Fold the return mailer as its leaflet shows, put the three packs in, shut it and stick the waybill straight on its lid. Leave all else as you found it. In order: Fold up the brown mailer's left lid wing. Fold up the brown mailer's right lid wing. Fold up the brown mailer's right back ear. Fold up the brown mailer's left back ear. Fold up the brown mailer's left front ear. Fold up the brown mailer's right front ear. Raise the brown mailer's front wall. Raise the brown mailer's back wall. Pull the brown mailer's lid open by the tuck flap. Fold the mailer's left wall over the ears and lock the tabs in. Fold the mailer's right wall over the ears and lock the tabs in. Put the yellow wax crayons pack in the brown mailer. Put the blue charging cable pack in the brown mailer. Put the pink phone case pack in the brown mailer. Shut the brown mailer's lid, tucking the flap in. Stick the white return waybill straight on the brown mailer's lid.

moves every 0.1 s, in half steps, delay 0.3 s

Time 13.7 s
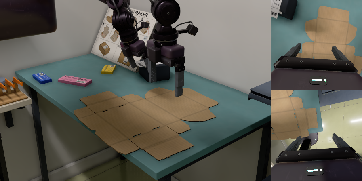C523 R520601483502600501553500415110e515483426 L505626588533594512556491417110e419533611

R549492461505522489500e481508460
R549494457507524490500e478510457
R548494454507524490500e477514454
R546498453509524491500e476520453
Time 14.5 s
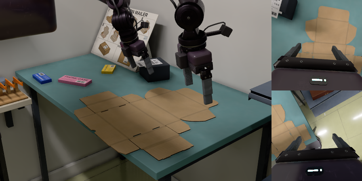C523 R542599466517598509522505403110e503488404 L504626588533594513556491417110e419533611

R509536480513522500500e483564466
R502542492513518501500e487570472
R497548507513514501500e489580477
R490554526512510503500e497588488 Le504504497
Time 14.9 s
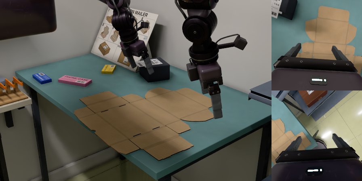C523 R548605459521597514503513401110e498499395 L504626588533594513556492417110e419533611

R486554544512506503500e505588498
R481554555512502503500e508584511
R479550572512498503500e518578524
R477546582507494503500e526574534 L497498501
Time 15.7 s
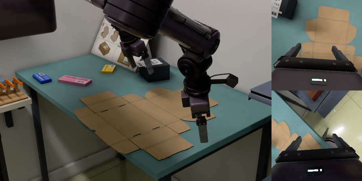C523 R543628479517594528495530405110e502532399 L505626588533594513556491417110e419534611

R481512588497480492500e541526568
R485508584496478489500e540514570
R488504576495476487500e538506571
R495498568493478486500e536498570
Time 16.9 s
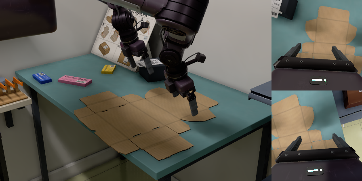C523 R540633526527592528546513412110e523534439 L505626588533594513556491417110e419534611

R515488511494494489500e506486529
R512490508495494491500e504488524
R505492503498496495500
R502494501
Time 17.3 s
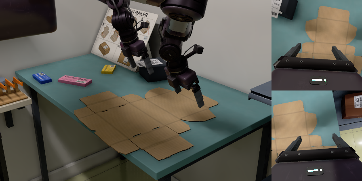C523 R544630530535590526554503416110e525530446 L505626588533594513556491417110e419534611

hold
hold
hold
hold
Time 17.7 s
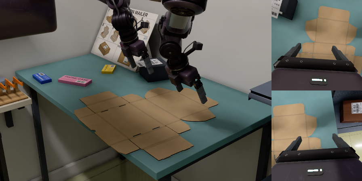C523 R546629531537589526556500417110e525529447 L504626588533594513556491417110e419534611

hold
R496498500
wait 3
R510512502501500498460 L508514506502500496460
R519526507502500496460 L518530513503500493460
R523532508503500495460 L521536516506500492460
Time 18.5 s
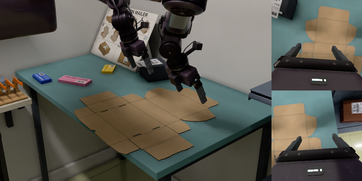C523 R545629532537589526556500417110e525529447 L504626588533594512556491417110e419534611

R524530511503500495500 L523534517506498492500
R522530510503500495500 L524534516504498491460
R522528510504498495460 L520534514504500491460
R523530508504498495460e495514524 L519534516505500489460e518516486
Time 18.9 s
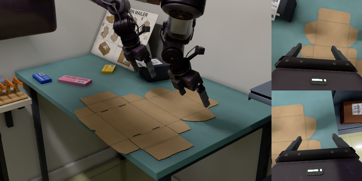C523 R549634533539588526556500417110e525532449 L508632591536592515556491417099e420536610

R523530508503500495460 L522534515505498489460
R524528511503500495460 L524534516504498491460
R523530508504500495460 L522534515506500492500
R523530508504500495472 L522532515506500492500
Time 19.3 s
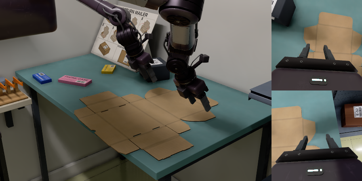C523 R555642536543586529557500418050e524536454 L514641595543588519556490417034e423541607

R522530510503500495500 L520532514504500491500
R523528508503500495500 L519534516504498491500
R518530508 L519534516504498491500
R511530505501500498500 L512534508
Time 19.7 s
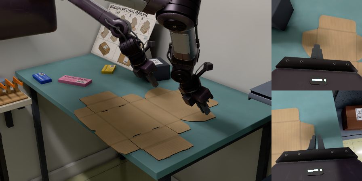C523 R561649538546583531556500417000e522541459 L520649598548585523556490418000e426547602

R502528501501500498500 L502532501
R499516497 L496518498
hold
hold
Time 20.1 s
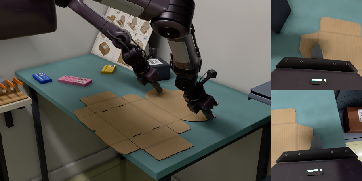C523 R565656540547582532556500417000e519547463 L524657601552582525556489418000e428552597

R496502505e499498513
R491500509
R490490511
R490476511
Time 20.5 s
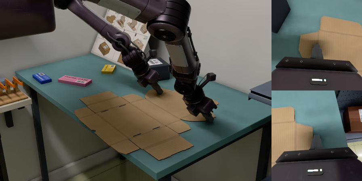C523 R565657540548582532556500417000e519547464 L524657601553581525556489418000e429552597

R492458512
R491456515
R500496500
R510540487e489522510
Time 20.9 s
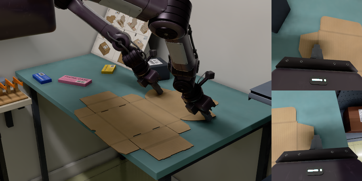C523 R564655541548582531556499417000e519546464 L524657601553581525556489418000e429552597

R503538493e489520519
R493508510
R488476516
R487454518
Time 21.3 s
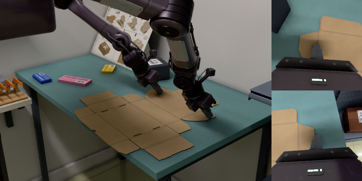C523 R564655540548582532556499417000e519545463 L524657601553581525556489418000e428552597

R479446530
R478456534
R464480554504500502500e494500532
R452508570506500505500e481518551
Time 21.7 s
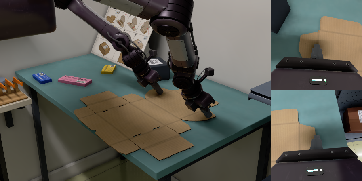C523 R562650543548582532556499417000e521542463 L524657601553581525556489418000e429552597

R453532566510500507500e472534551
R462544553514500509500e470538541
R477538529
R490526511504500502500
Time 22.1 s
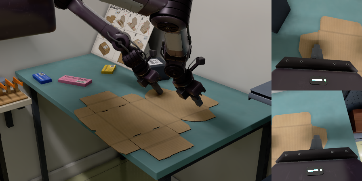C523 R554648556545582535556504418000e517546472 L524657601553581525556489418000e428552597

R497512501
hold
hold
R500492500
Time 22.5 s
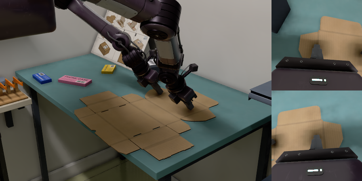C523 R550656562543581539556510418000e514550475 L524657601553581525556489418000e428552597

R498464504
R497434507
R495420506e526458483
R495430506e520462490 L493510501501500503500
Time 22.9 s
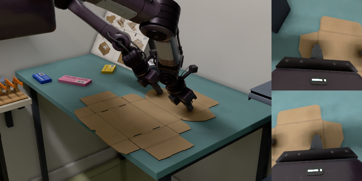C523 R550656562543581539556510418000e514550475 L524657601553581525556489418000e428552597

R495486506 L479488521505500504500e498482514
R494546508 L461470546509500509500
R492570507 L452476570510500507500
R491568505 L445500574510500507500
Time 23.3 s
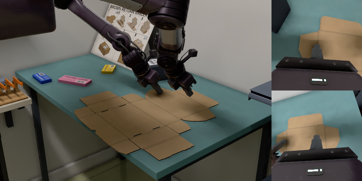C523 R549640563543581540556510418000e519542471 L524657601553581526556489418000e429552597

R493554501 L461518546506500505500
R495538497 L488524512
R500518496 L499518497e517510483
hold
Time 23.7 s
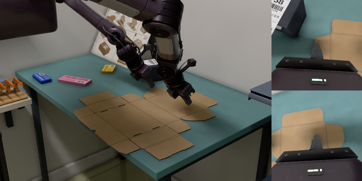C523 R548655565543582539556510418000e512551477 L513655616548582532556499417000e422547604

L503502499
hold
hold
L505502494
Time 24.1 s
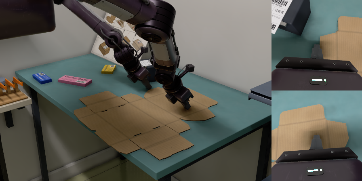C523 R547657566543581540556511418000e511552478 L512657616548582532556500417000e423548603

L505498489500498500500
L505490489
L507478490
L509460485
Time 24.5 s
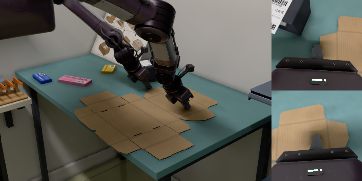C523 R547657566543581540556511418000e511552478 L512657616547582532556500417000e424548603

L513454482
L501496498
L488542516e503520488
R498514495 L486540516e505518489
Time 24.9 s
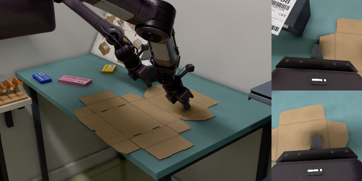C523 R547657566543581540556510418000e511552478 L513652615547582533557501418000e422545605

hold
hold
hold
hold
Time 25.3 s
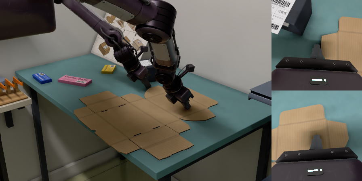C523 R548657566543581540556510418000e512552478 L512657617547582532557500418000e423548604

hold
L503500499
hold
hold
hold
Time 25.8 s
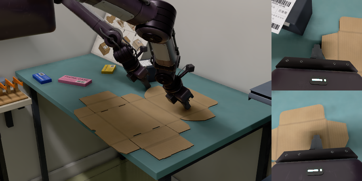C523 R548657566543581540556510418000e511552478 L511657617547582533557500418000e423548604

L509500491
L517496482
L517476482
L516456479
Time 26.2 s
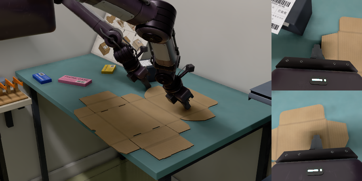C523 R548657566544581540556510418000e511552478 L512657617547582533557500418000e423548604

L523450469
L528458458e516482499
L544478434495502496500e534498480
L557506416492502494500e542518462
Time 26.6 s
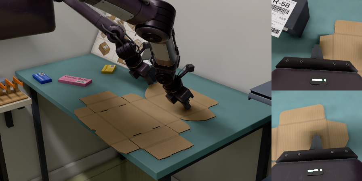C523 R548657566544581539556510418000e511552478 L515650614547582534557501418000e423545605

L553540415487502494500e542538449
L541548440486500491500e529540452
L521542464490502493500
L508528484
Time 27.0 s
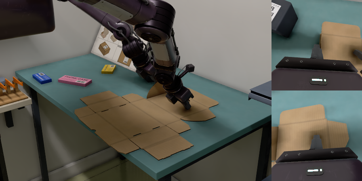C523 R548657565544581540556510418000e511552478 L525650599550582529557495418000e431548598

R497514496
L499504497
L499504497
L499498497
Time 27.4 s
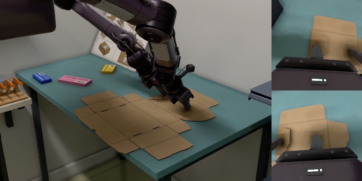C523 R548657565544581540556510418000e511552478 L528656595553581526556489418000e433552593

L500470496
L503436495
R497508496e495500511 L505418494e495458531
R499500493e502494505 L505428494
R514484471496500500500e517482483 L505484494
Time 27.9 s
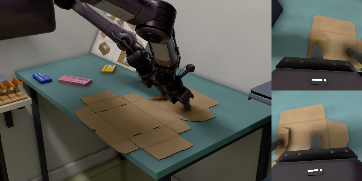C523 R548657565544581540556510418000e511552478 L528651594552581525556490418000e431549597

R534468445493500497500e531470462 L503542493
R549474428494500495500e529474456 L501568487
R553494419494498495500e520484458 L503566488
R554506417492498494500e513490464 L501554494
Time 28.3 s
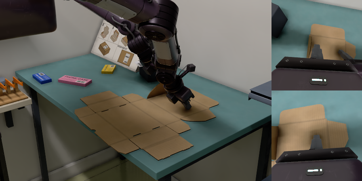C523 R550655562544582538556508418000e516548473 L529644593552582525556489418000e432547598

R551510424492500494500e507496470 L498538499
R530520455e498508490 L496520500
R509526486
R501518503
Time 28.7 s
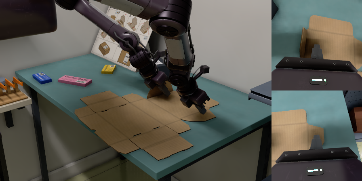C523 R562654544547582533557501418000e520544464 L531657591552581525556490418000e435553590

hold
R500504500
hold
hold
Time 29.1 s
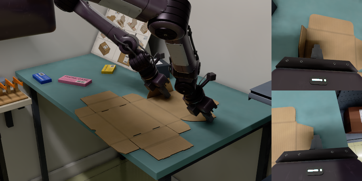C523 R565657540548582533557500418000e519547464 L531657591553581526556489418000e435553590

R496502503499502502500 L497514501
R493502506 L498514499
R492500507500502500500
R491498509
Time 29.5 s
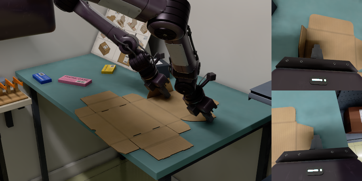C523 R565657540548582533557500418000e519547465 L531657591553581526556489418000e435553590

R492490507
R491478509
R489460515
R487456518
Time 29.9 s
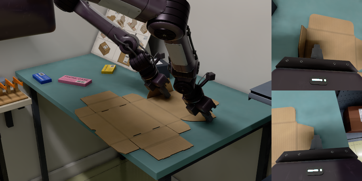C523 R565657541548582531555499417000e518547465 L531657591553581526556490418000e435553590

R497498501
R510544483e489520510
R504540491
R495506511
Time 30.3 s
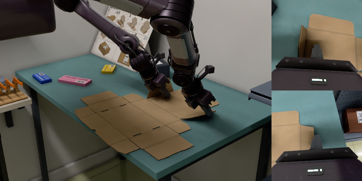C523 R564650542549582531555499417000e520543463 L531657591553581526556490418000e436553590

R487476518 L498514499
R484454519
R479450530
R472460540
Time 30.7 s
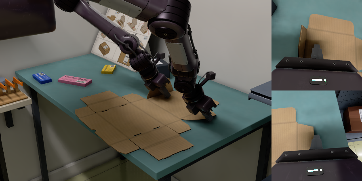C523 R564656541548582531555499417000e519545464 L531657591553581526556490418000e436553590

R458482562505498504500e493500534
R444508582508498506500e481518555
R441540583511498510500e469538556
R459548560514500509500e467542542
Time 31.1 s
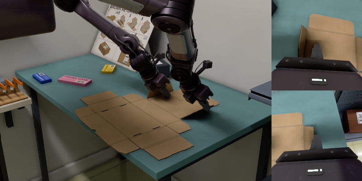C523 R561646546549582531555499416000e520542465 L531657591552581526556490418000e436553589

R476542533510500507500
R490528513
R496512505
R497504501
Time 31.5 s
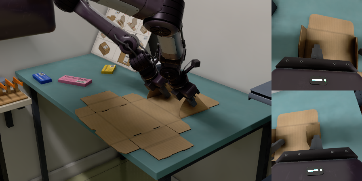C523 R551652560545581537555508417000e515548474 L531657591553581526556489418000e436553590

hold
R497498501
R496468503
R495436506
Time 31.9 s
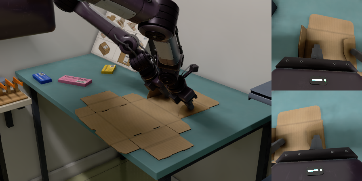C523 R550656562543581539555510417000e513550476 L531657591553581526556490418000e436553589

R497420507e528456482 L499508497
R493424501e526456483 L495500496
R471454473495500502500e519472469 L480476486496500505500
R446486441492500503500e514490456 L458452476494502508500
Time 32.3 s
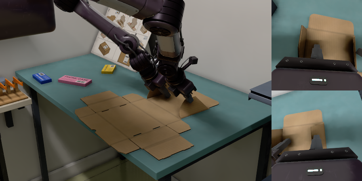C523 R549644563543581539555510417000e518544472 L531657591553581526556490418000e436553590

R440504421492500503500e511494452 L439454469494502508500
R450512413489500504500e510494451 L423478462493502510500
R475518411489500504500e506498450 L415498469493502510500
R499528409491500505500e505496447 L415512482494502508500
